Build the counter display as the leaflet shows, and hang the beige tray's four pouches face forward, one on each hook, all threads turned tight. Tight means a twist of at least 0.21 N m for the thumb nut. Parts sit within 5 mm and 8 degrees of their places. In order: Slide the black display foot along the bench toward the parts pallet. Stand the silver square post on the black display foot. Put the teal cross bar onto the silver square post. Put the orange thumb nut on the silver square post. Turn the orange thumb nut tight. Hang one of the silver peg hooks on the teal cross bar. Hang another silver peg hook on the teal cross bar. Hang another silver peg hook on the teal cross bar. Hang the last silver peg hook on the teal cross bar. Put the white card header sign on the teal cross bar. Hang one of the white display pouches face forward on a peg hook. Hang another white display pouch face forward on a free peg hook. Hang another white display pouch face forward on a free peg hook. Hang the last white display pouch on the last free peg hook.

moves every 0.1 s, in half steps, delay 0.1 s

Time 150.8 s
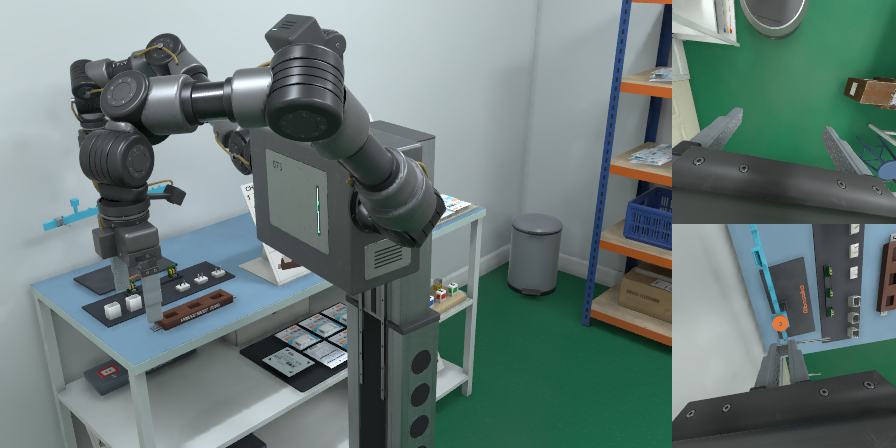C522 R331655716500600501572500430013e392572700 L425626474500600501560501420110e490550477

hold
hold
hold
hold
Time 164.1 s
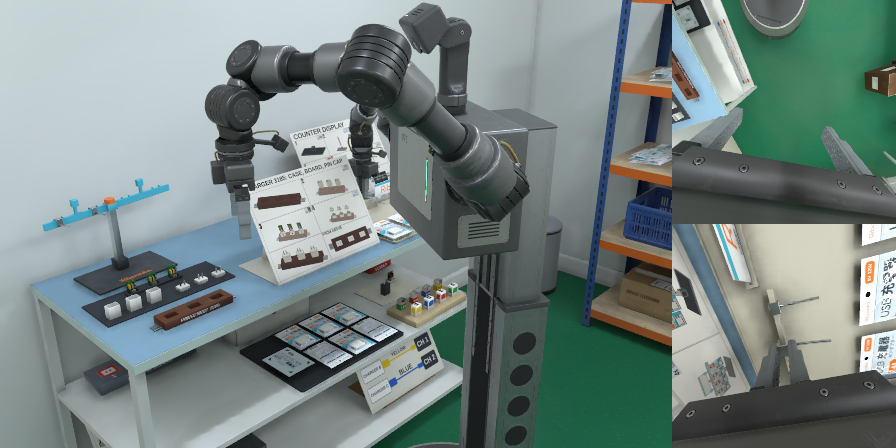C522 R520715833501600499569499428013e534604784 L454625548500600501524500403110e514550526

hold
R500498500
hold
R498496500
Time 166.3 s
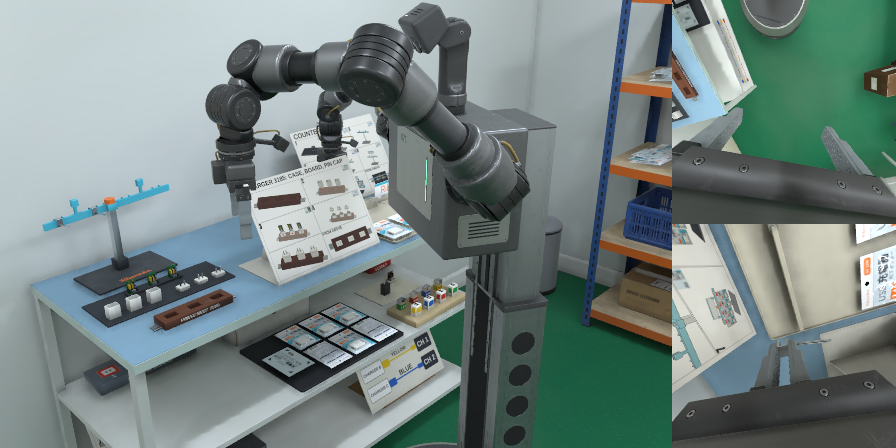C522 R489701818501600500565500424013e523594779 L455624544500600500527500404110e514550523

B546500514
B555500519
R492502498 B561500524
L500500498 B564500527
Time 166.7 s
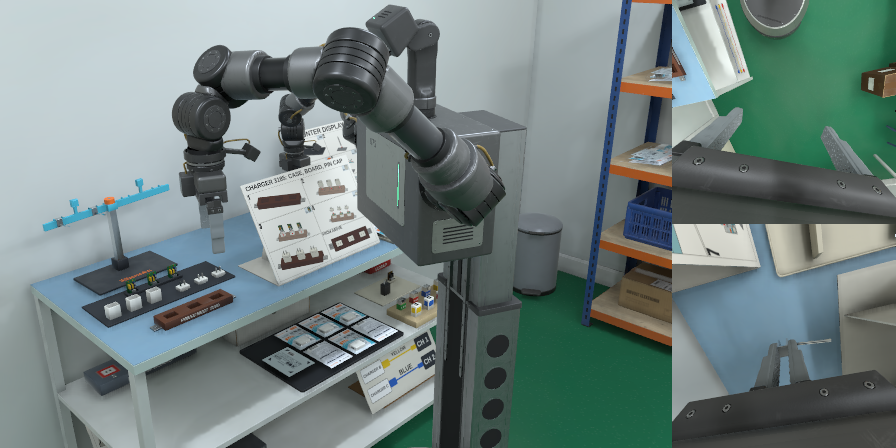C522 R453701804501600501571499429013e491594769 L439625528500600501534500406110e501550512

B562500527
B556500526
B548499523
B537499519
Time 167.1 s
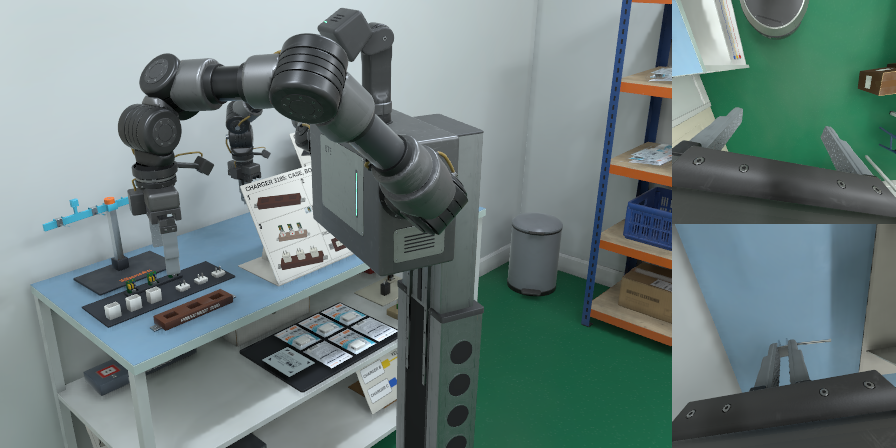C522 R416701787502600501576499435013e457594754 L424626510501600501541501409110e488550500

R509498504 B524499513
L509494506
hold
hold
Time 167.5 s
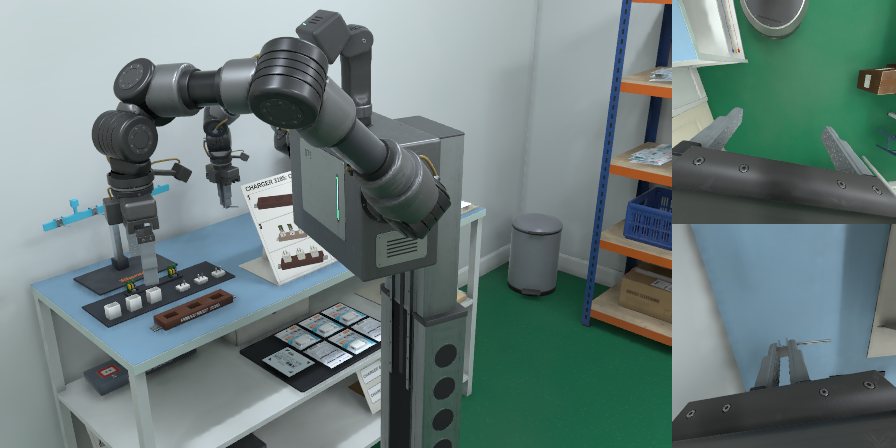C522 R408701782502600501577499436013e450594751 L421625506501600501543500410110e484550496

hold
hold
hold
hold
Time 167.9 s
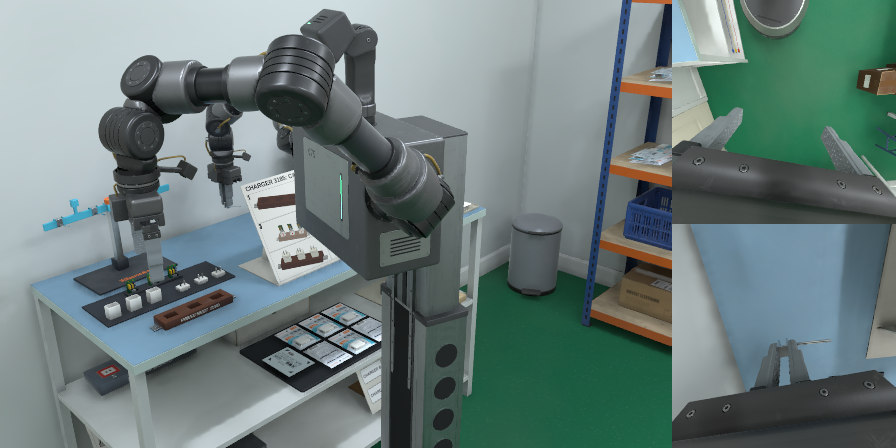C522 R408701782501600501577499436013e449594750 L422625506500600501543500410110e485550496

hold
hold
hold
R497496497 B500500500
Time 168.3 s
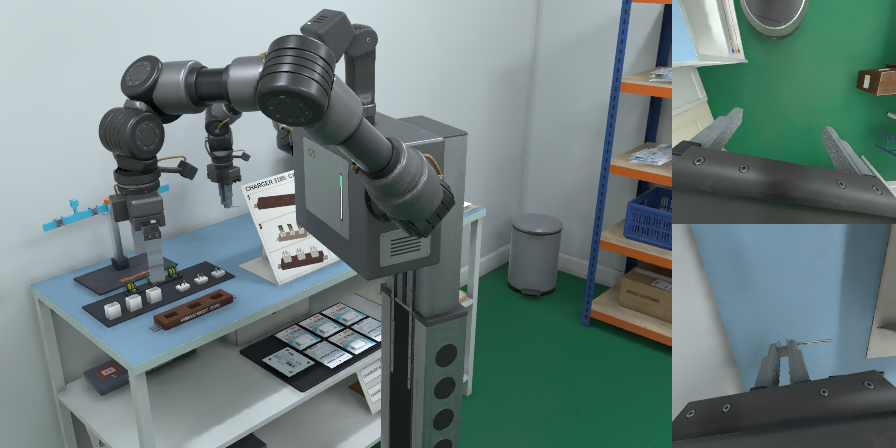C522 R408701782501600501577500437013e449594750 L422625506500600501543500410110e485550496

R489484487
R480468472
R470448457
R463434445
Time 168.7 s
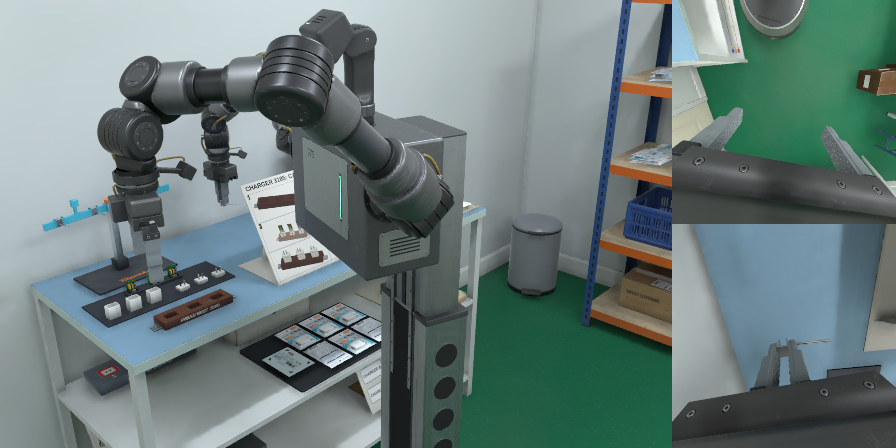C522 R405695777501600501577500436013e450590750 L422625506500600501543500410110e485550496

R457426435
R456428429
R455432426500502500500
R452438424
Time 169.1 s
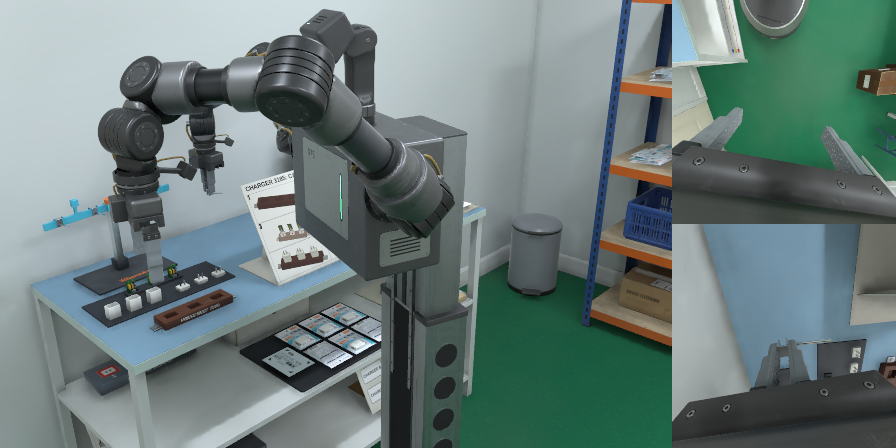C522 R396681763501600502577500436013e449584747 L422625506500600501543500410110e485550496

R446446422498504500500
R441454423e459488481
R433462425500504500500e445486473
R428470428e435478463
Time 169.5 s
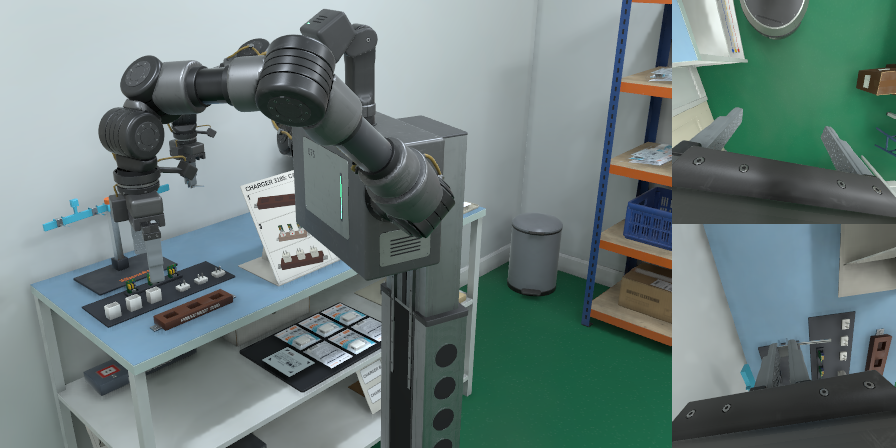C522 R385671748501600502575500434013e442581743 L422625506500600500543500410110e485550496

R418478432500502500500e425482454
R413482438e418486448
R406492449500502502500e414494443
R401498458500502502500
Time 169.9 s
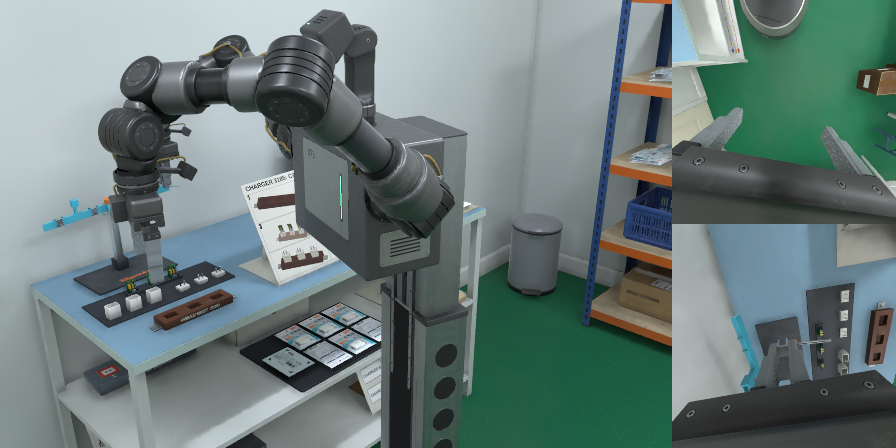C522 R368667735502600502574500433013e426578733 L422625506500600501543500410110e485550496

R400504470500502502500
R402508481500502502500
R418510491
R438508499
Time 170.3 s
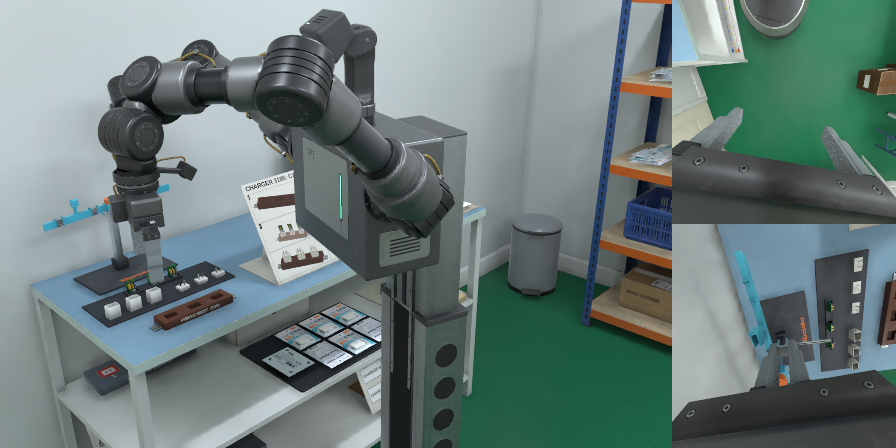C522 R349669730502600501573499432013e408580717 L422625506500600501543500410110e485550496

R466502504
hold
R500498502
hold
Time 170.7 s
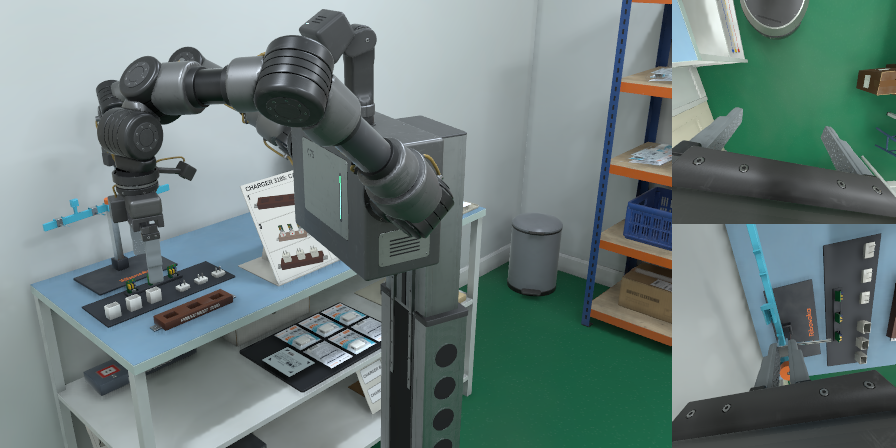C522 R345670730501600501574500432013e405582713 L422625506500600501543500410110e485550496

hold
hold
hold
hold
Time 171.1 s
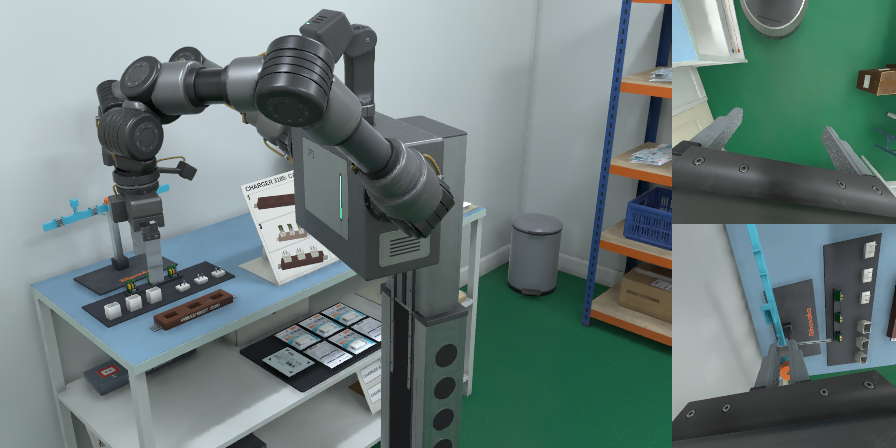C522 R344670730501600502574500432013e405582713 L422625506500600501543500410110e485550496

R500500502
R497504505500498498500
R495508505
R498510501
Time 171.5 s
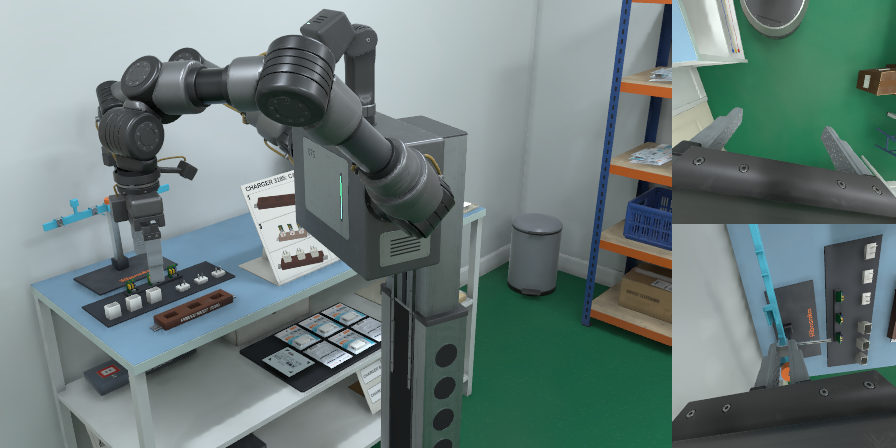C522 R344670731502600502574500433013e403583712 L422625506500600501543500410110e485550496

R500510500
R502510500
R502510500
R500510498
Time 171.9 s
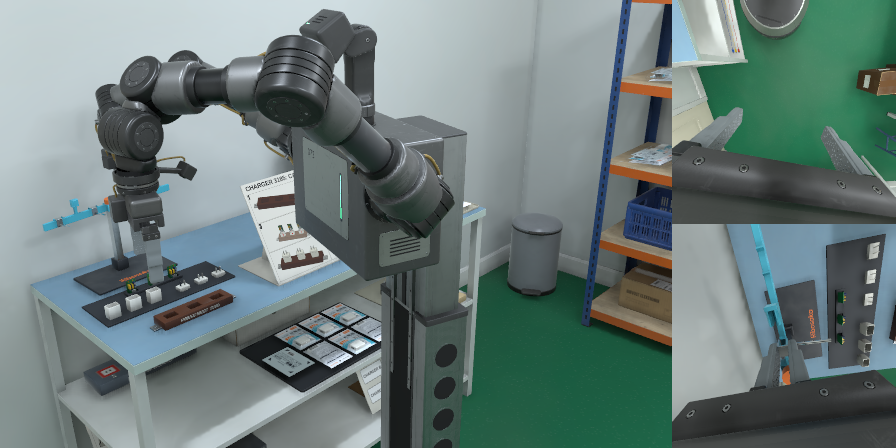C522 R344673731502600502574500433013e403584713 L422625506500600501543500410110e485550496

R500510498
R500512500
R500512500
R500510500
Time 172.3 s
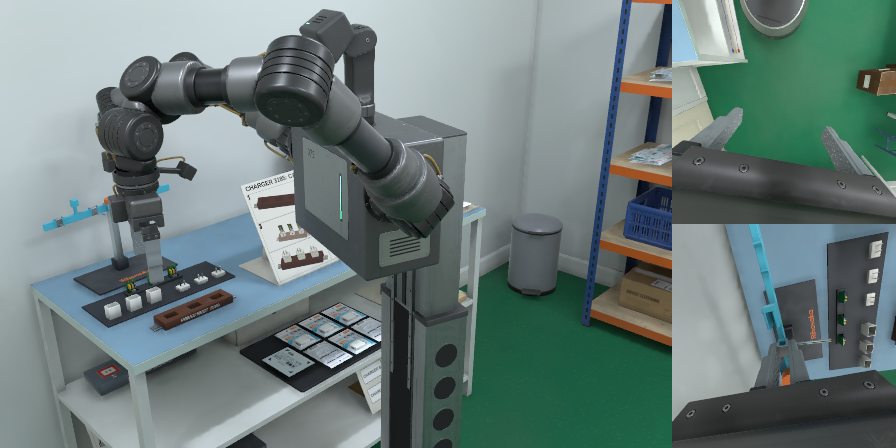C522 R344675731502600502574500433013e403586713 L422625506500600501543500410110e485550496

R502510500
R502510500
hold
hold
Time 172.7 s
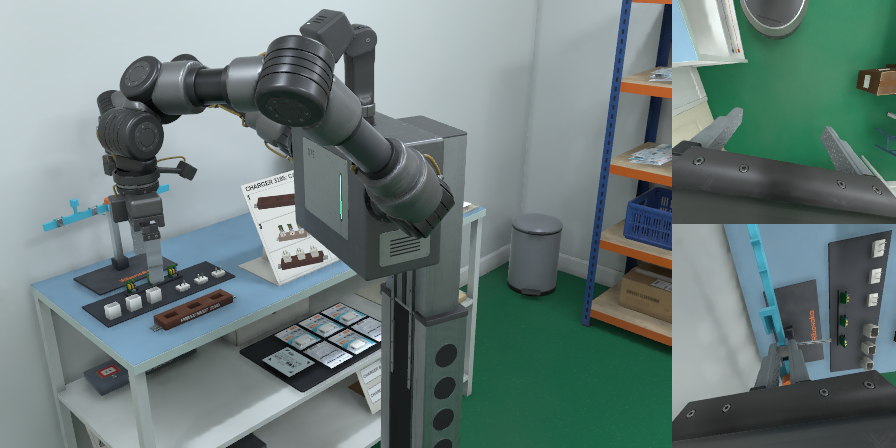C522 R344677731502600502574500433013e403586713 L422625506500600501543500410110e485550496

hold
hold
R500500500500500500510
R500500500500500500507
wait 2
R500498500
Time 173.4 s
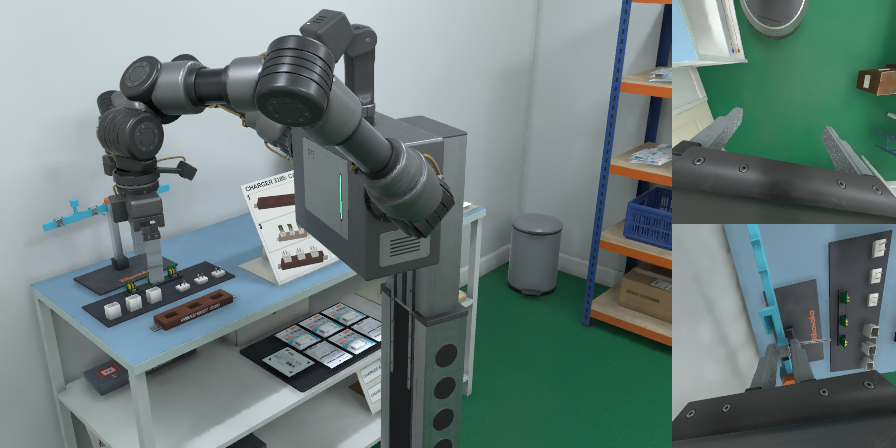C522 R344677731502600502574500433020e403586713 L422625506500600501543500410110e485550496

R500478500
R504452501
R517424506500498500500
R535412515500494500500
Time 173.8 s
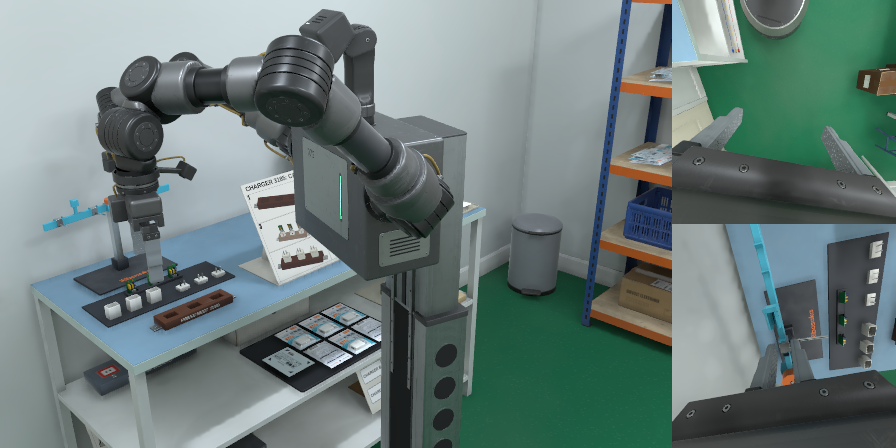C522 R344671731502600502574500433020e405582713 L422625506500600501543500410110e485550496

R558416531500492500500
R574434548500490500500
R585470561498488500500
R590502567498486500500
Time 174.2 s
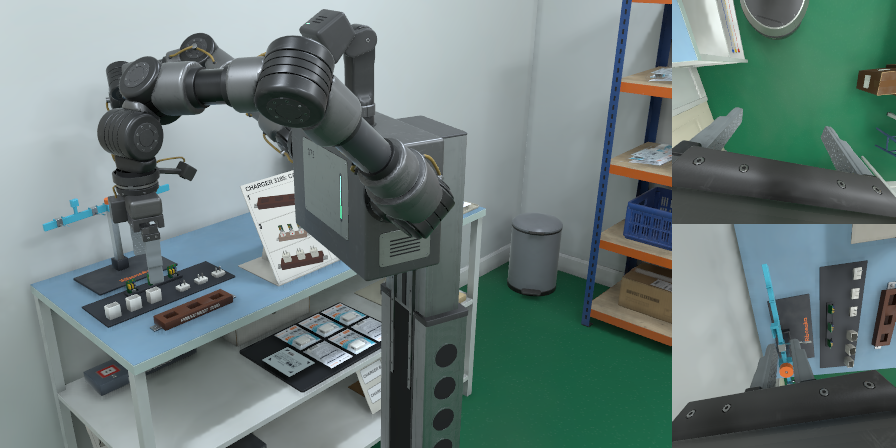C522 R356656738501600502578501438020e418572723 L422625506500600501543501410110e485550496

R590532567498484500500
R585550563500484500500
R578562559500486498500
R570570555500486498500e551532544
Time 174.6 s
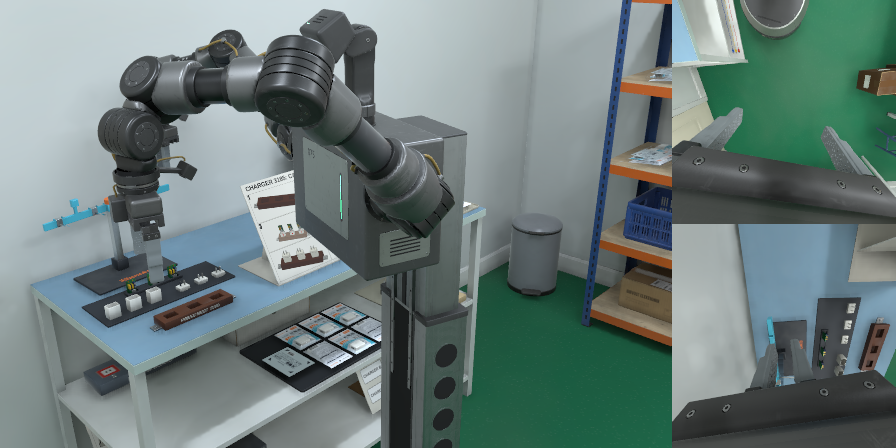C522 R373662752500600501584500446020e433577737 L422625506500600501543500410110e485550496

R562578555500486500500e540534537
R558584556500486500500
R549588558500486500500
R543590558500488500500
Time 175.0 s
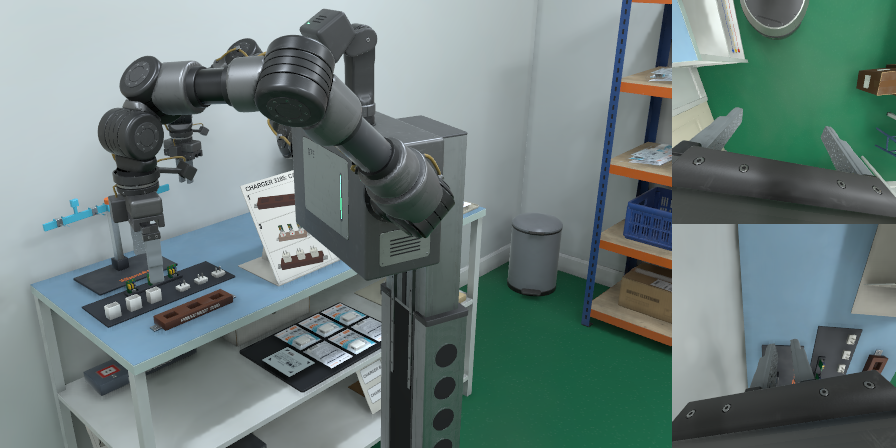C522 R385678763500600500589500455020e440585744 L422625506500600501543501410110e485550496

R536588559500490500500
R529584557502492500500
R521570547502494500500
R514552535
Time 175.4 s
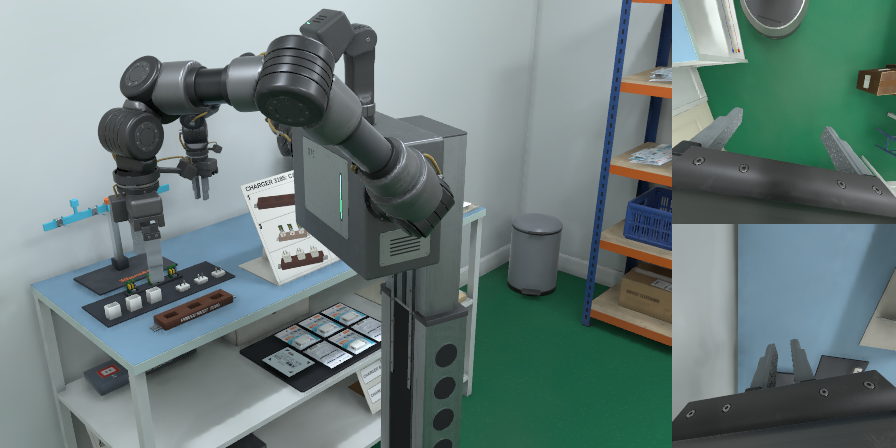C522 R392696775501600500592499461020e439595746 L422625506500600501543500410110e485550496

R508526518
R504510507
hold
hold
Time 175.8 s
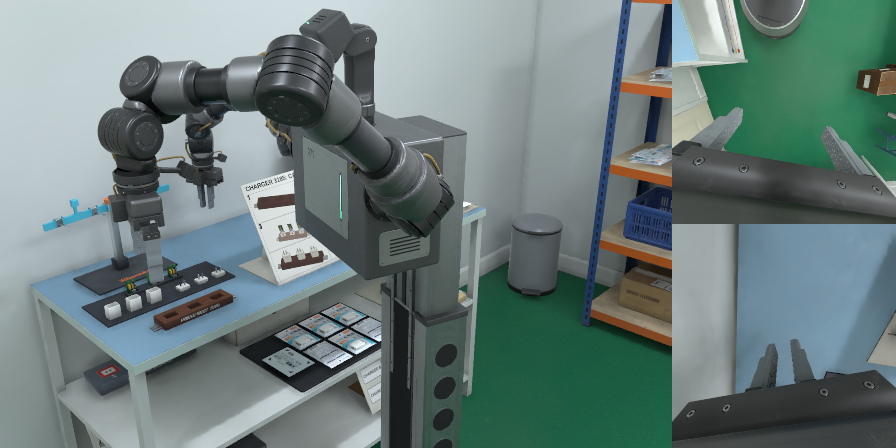C522 R393702779500600500592500462020e438598747 L422625506500600501543500410110e485550496

hold
B497500500
B486500500
B471500500
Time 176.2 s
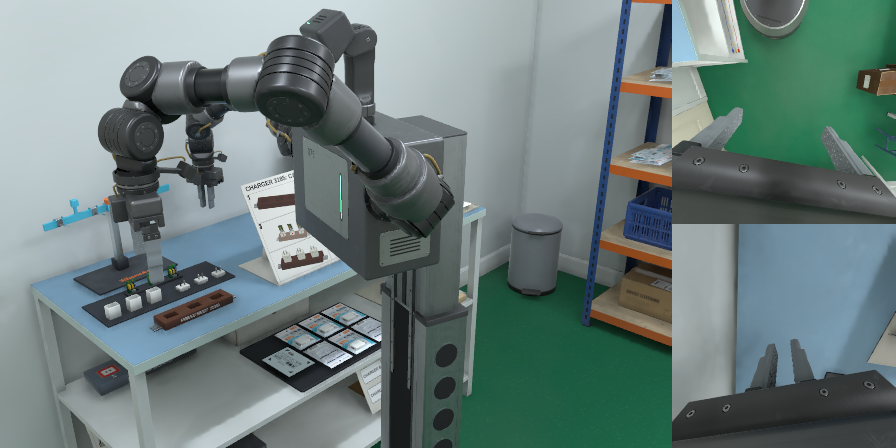C522 R394702779500600500592500462020e440598748 L422625506500600501543500410110e487550497

B456500499
B447500499
B443500499
B445500499
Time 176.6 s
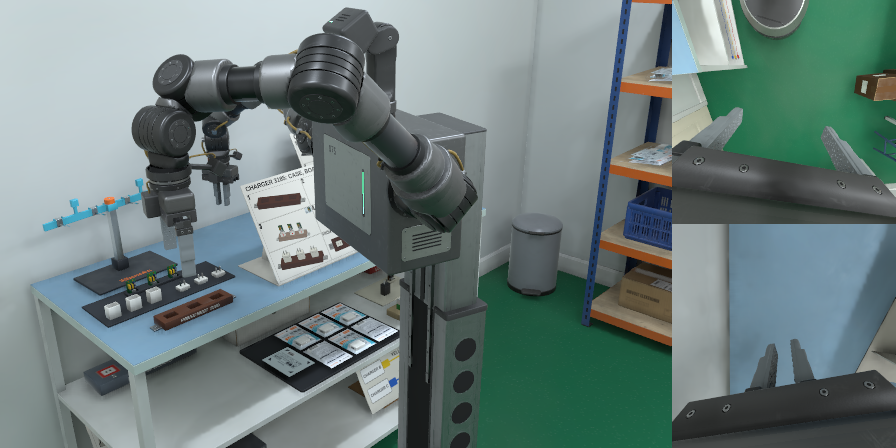C522 R411701788500600500592500462020e459598757 L440625515500600501543500410110e505550506

B453500499
B464500500
B481500500
B494500495
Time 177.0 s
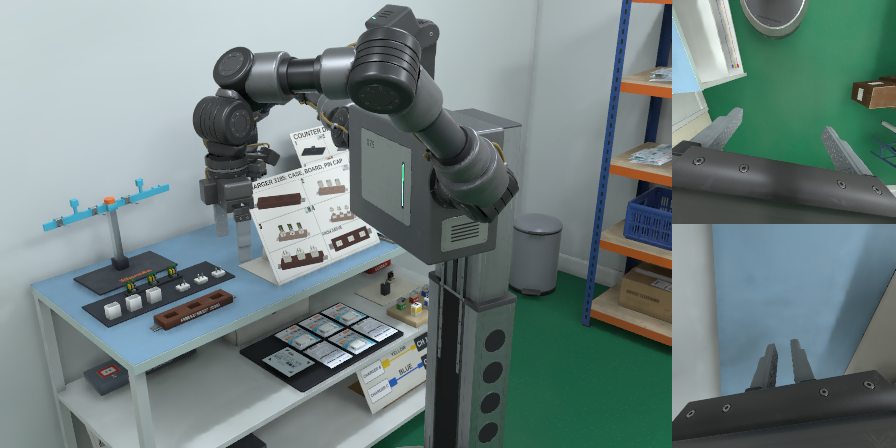C522 R428701796500600500592500462020e473598764 L457624523500600500543500410110e519550513

B500500484
B501500467
R503500505 L499500504 B501500452
R508500508 L504494509 B500500439
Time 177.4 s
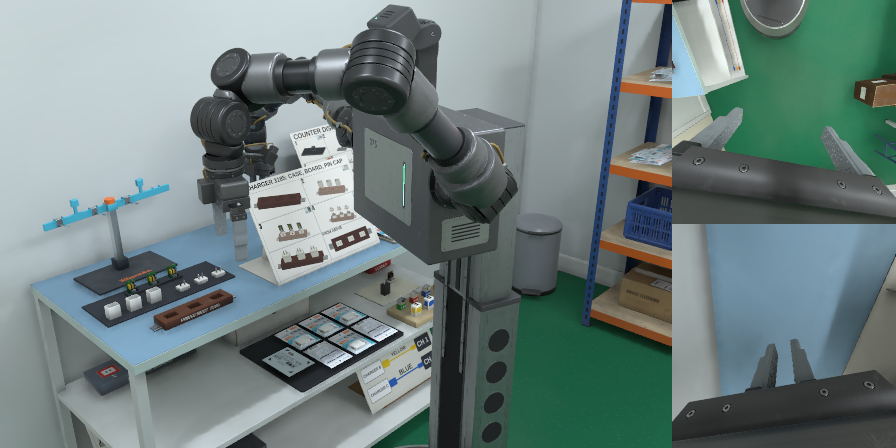C522 R438701803501600501590500456020e484598770 L449626529500600501537501407110e509550517

B500500431
R504502501 B500500428
B500500429
R499498498 B500500436
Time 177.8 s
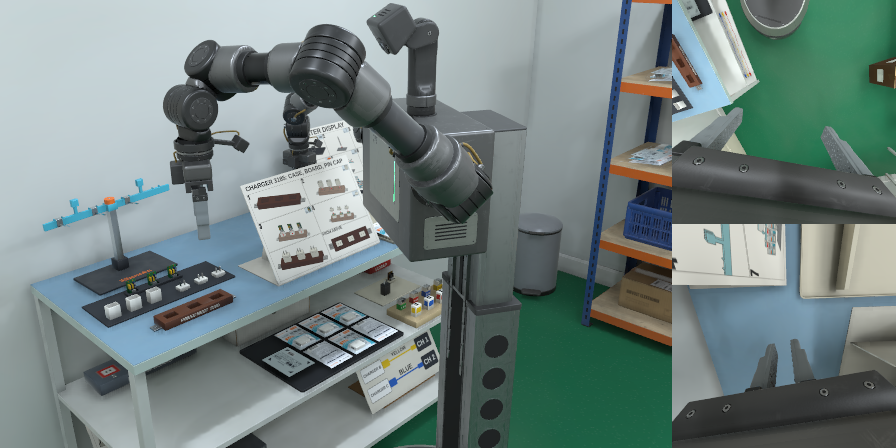C522 R477702824500600500579500439020e515598782 L432625553500600500518500402110e487550529

B500500446
R500498498 B500500458
R499498498 B500500474
R495498497 L499502496
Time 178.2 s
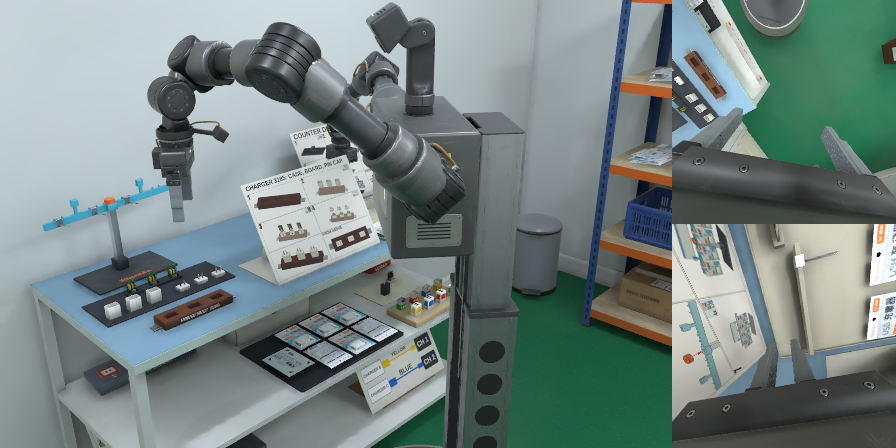C522 R507702834500600500569500428020e535598786 L422625573500600500503500400110e475550539

R493498496 L498502491
hold
hold
hold
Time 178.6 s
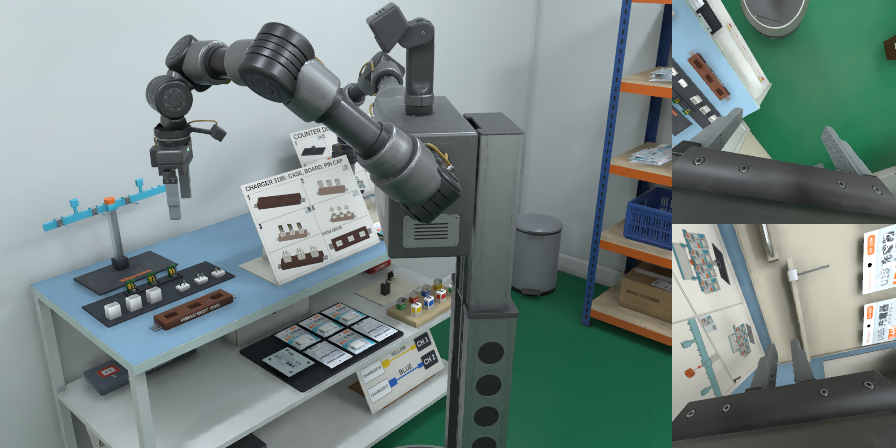C522 R507701833500600500569500427020e535598786 L422625572501600501502501400110e475550538

hold
hold
hold
R515504504
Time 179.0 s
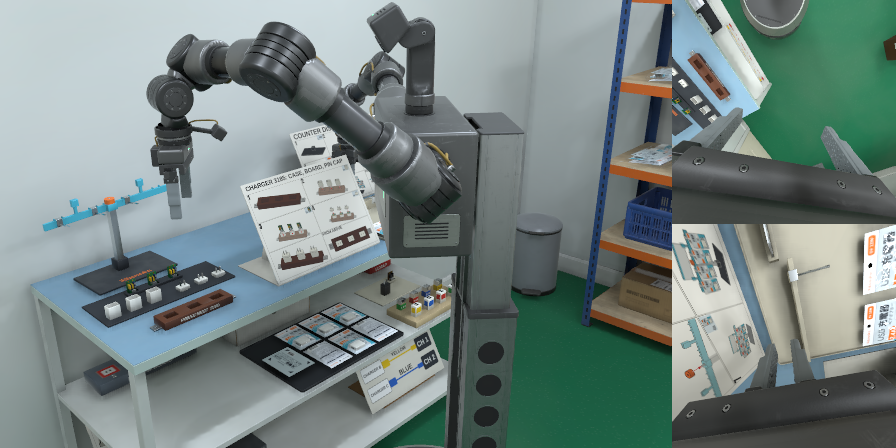C522 R507702834500600500569500427020e535598786 L422625573500600500503500400110e475550538

R534514511
R555524520
R566530525500498502500
R572532527
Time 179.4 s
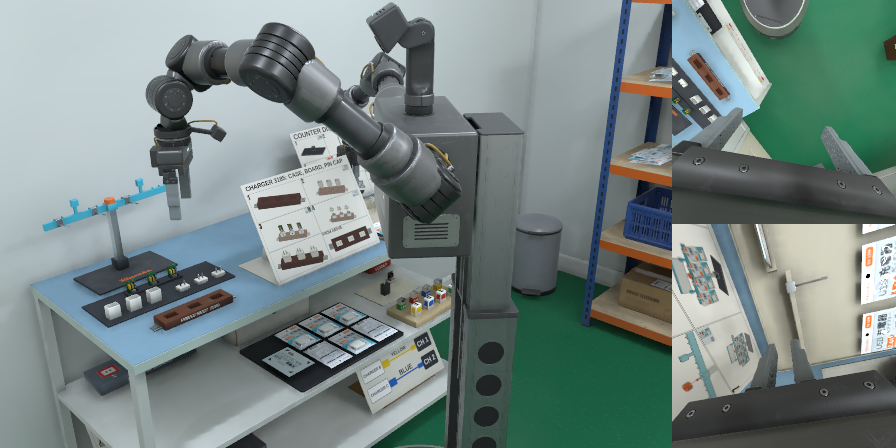C522 R515705837500600500569500427020e537600786 L422625573500600501503500400110e475550538

R570530524
R555524518
R540518512
R521508507
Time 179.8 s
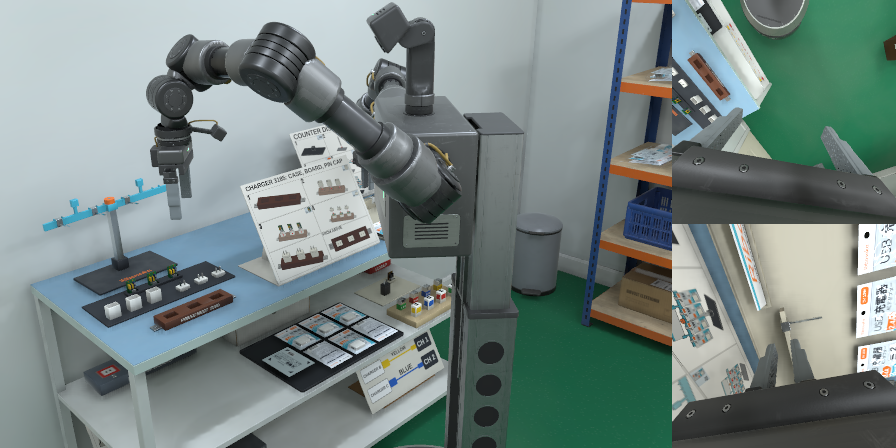C522 R527711841500600500569500428020e539604787 L422625573500600501503500400110e475550538

hold
hold
hold
R500500500
hold
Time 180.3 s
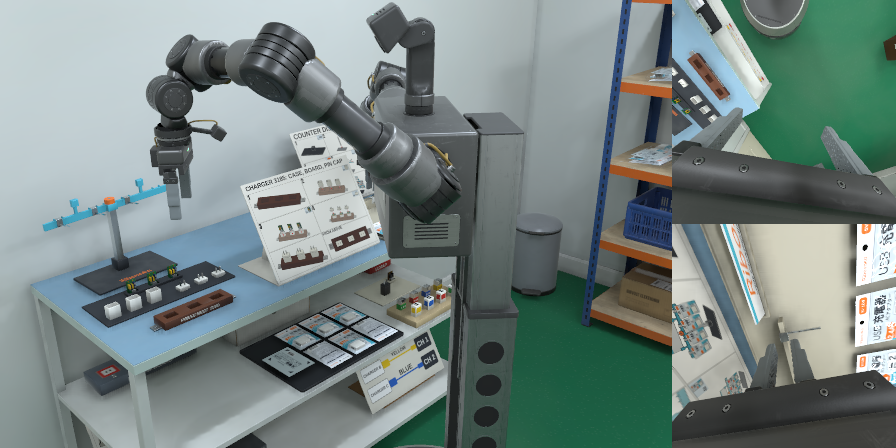C522 R529711842500600500569500428020e539604787 L422625573500600500503500400110e475550538

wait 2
R500520500
R500542498
R499552498500500502500
R500546500
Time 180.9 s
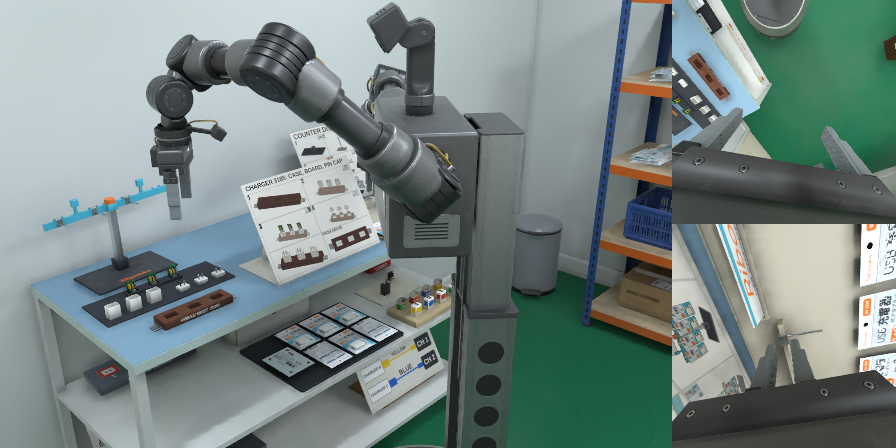C522 R529717842500600500569500428020e537610787 L422625573500600501503501400110e475550538

R500528500
hold
hold
R500498498500500500480
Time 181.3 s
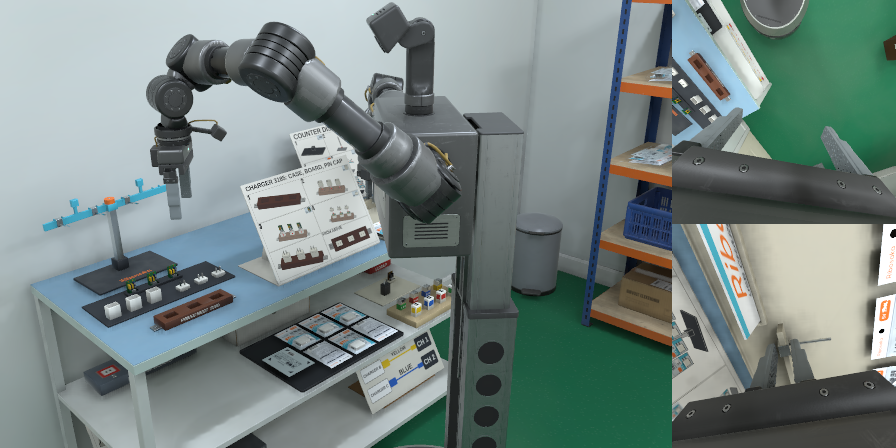C522 R529722842499600500569501428020e537612787 L422625573500600500503500400110e475550538

hold
hold
hold
R500498500
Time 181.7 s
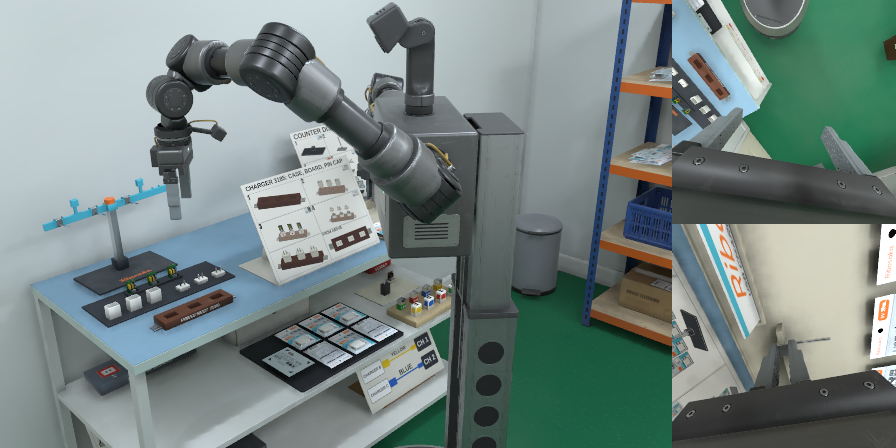C522 R529722842499600500569501428013e537612787 L422625573500600500503500400110e475550538

R500486500
R500474500
R500468500
R500470500
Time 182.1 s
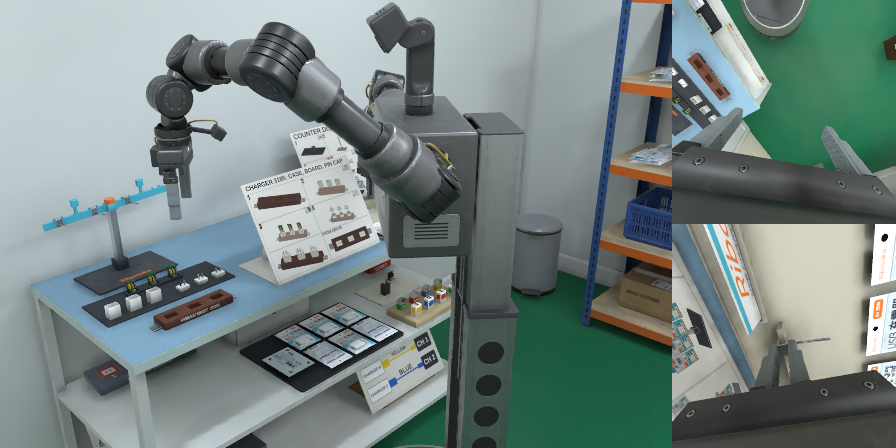C522 R529718842499600500569501428013e538609787 L422625573500600500503500400110e475550538

R500480500
R500492500
hold
hold
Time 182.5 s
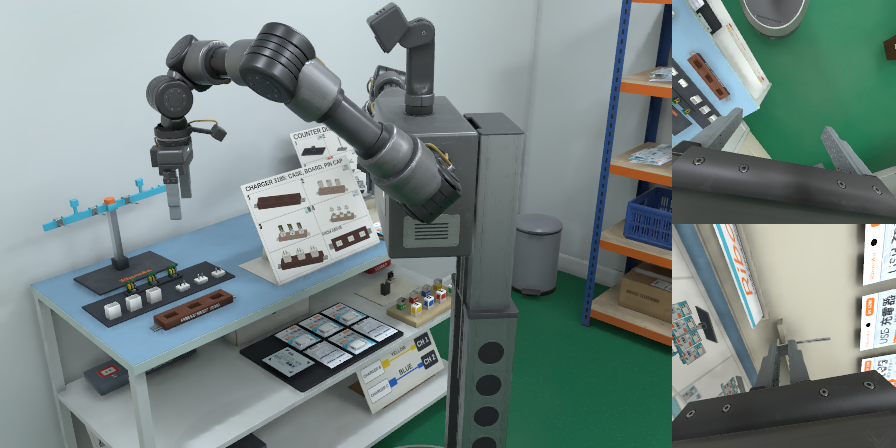C522 R529715842499600500569501428013e538607787 L422625573500600500503500400110e475550538

hold
R499480498500502500500
R495456497500504500500
R487430495500512498500
R476418488499518498500
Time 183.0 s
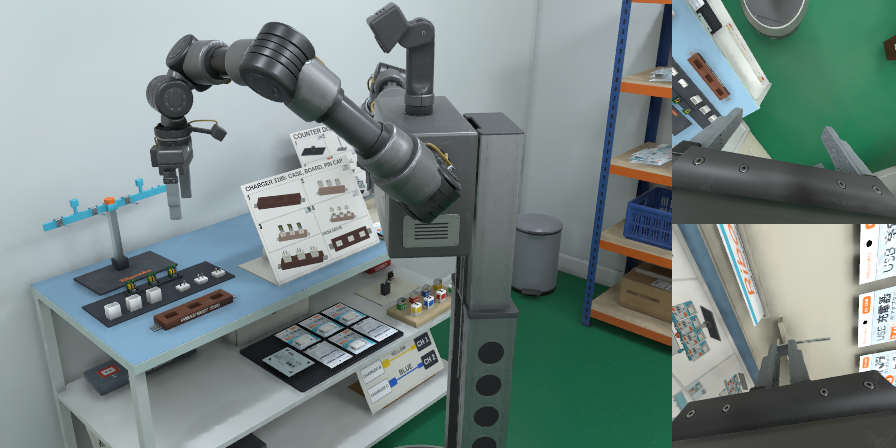C522 R528710842499600500568501426013e540601786 L422625573500600500503500400110e475550538

R469410484499524498500
R464408480498530500500
R460408477499532498500
R458408477500534498500
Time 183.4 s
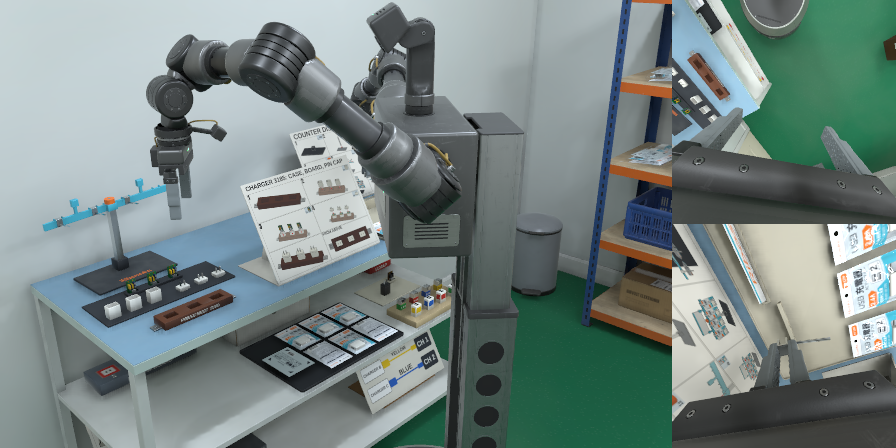C522 R522692839500600500553500415013e541588784 L422625573500600500503500400110e475550538

R459408475500534498500
R461412474500532498500
R462414472499530498500
R465420475498528500500
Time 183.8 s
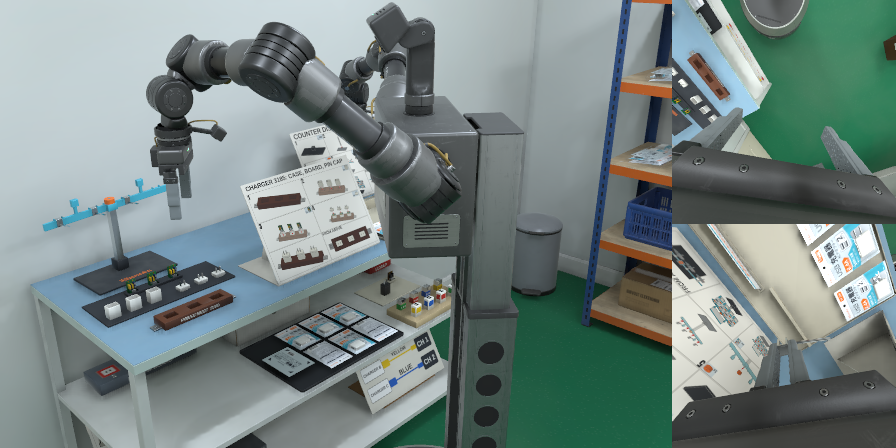C522 R514673834502600501533500405013e541577780 L422625573500600500503500400110e475550538

R472438480498520500500
R481456487500514500500
R490478491
hold
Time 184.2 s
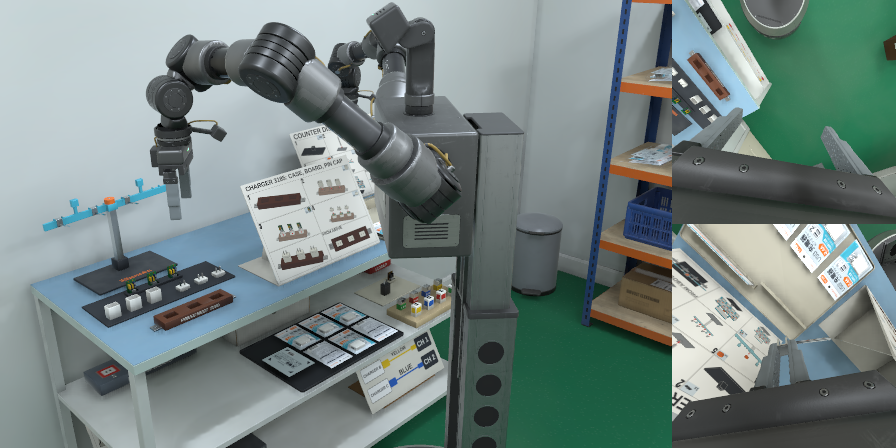C522 R509662830502600501519500402013e540571777 L422625573500600500503500400110e475550538

hold
R502500500
hold
B501500503
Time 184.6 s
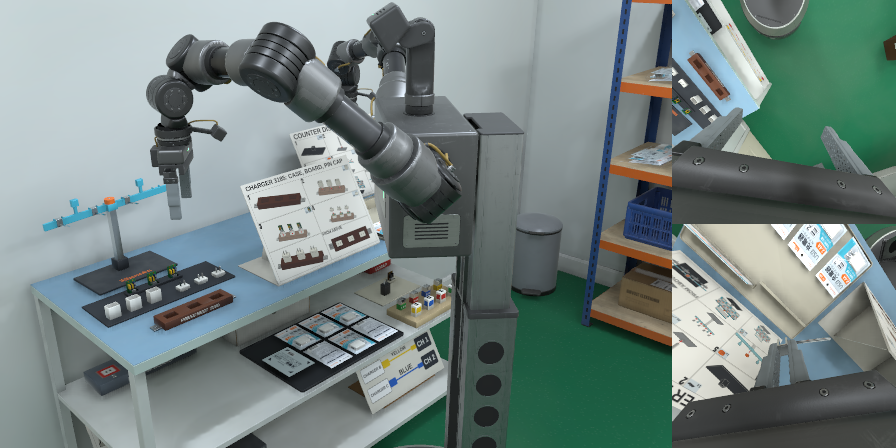C522 R509661830502600500519500402013e540571777 L422625573500600500503500400110e475550538

B505500512
B511500525
R492498498 L497502497 B517501539
R489498495500500498500 L493504494 B522501551
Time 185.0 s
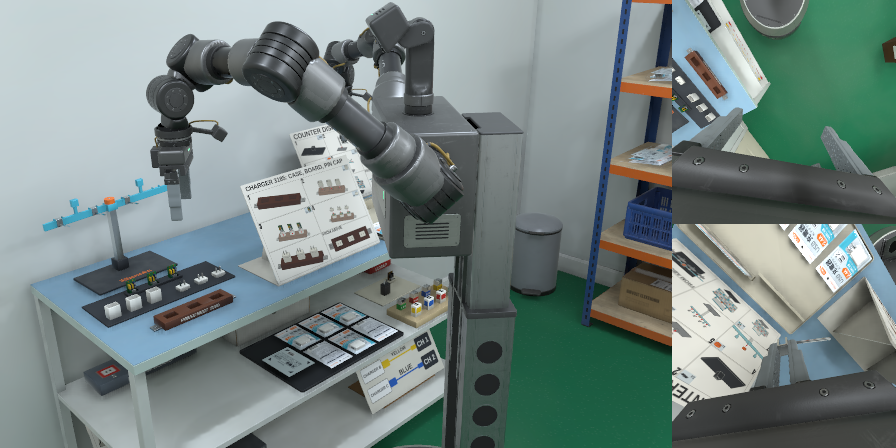C522 R497661827502600500524500403013e526571776 L423624567500600500507500400110e477550533

L494504492 B527501561
R497498497 B531502569
R499498498 B533502574
L503500497 B534502578
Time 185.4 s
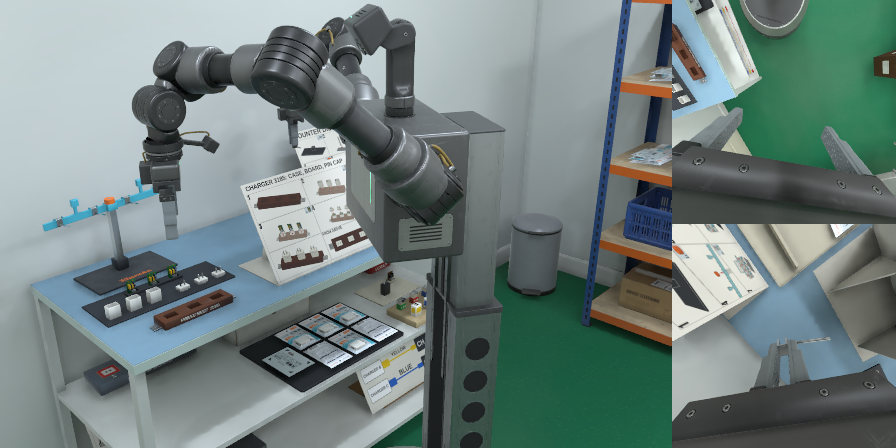C522 R448661811502600501542500409013e485571765 L424625541500600500526500403110e485550517

B534502577
R500498498 B534503578
B532502573
L500500498 B529502564
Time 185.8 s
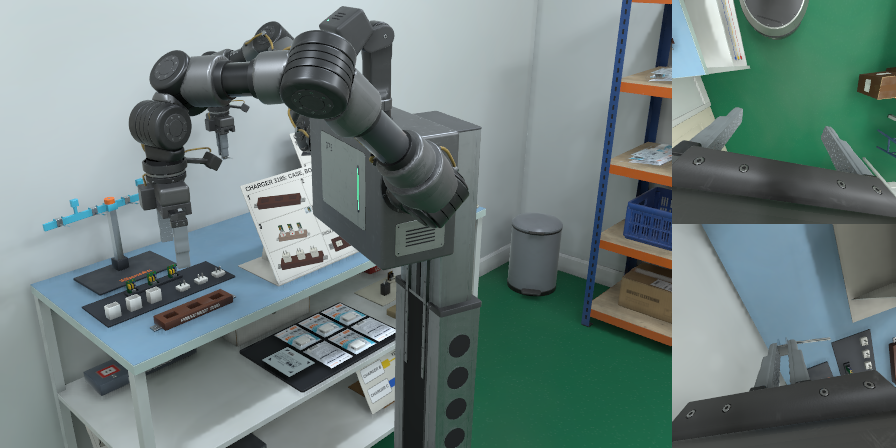C522 R395662779502600501561500421013e442571744 L433625511500600501547500412110e498550502

B525502556
R503500503 B520501546
R505500505 L503498505 B515501533
R507500506 B509501520
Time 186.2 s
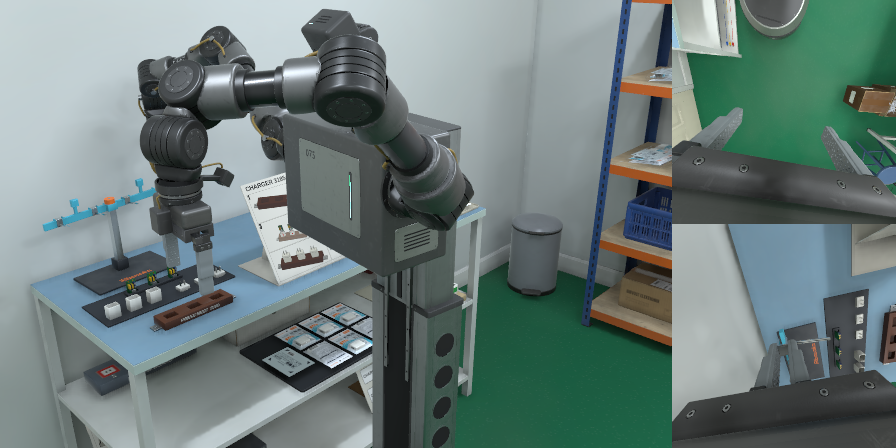C522 R364661751502600502572500431013e418571726 L443625492500600501560501420110e507550494

R505500505
R505500505 L501496504
hold
hold
